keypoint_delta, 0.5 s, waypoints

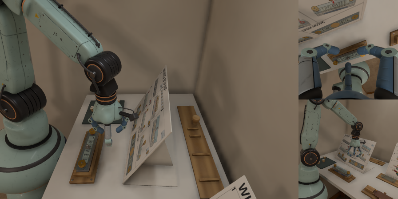R -129 464 445, -4 100 -1, -78 -4 -62, 48, tips 0 -32 133, 27 16 132, -28 16 132. Base. Camera 618, 1 58 82, 100 -1 0

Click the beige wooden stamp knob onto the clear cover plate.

R611393565471499522529500470t500500500i500500500m500500500 B500500500
